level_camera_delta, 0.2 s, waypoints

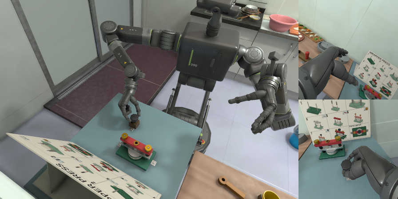R -37 672 549, 45 73 -52, -76 0 -64, 24, tips 15 19 124, 15 73 126, 6 43 74, -10 40 66, -21 40 59. L 329 420 376, -87 40 -27, -26 9 96, 96, tips 15 12 123, 21 -106 124, 4 -106 125, -13 -107 122, -28 -104 102. Camera 1515, 4 71 71, 100 -6 0

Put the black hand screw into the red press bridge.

R500500500500500500484t501513497i502488497m500500497r500500497l500500497 L500500500
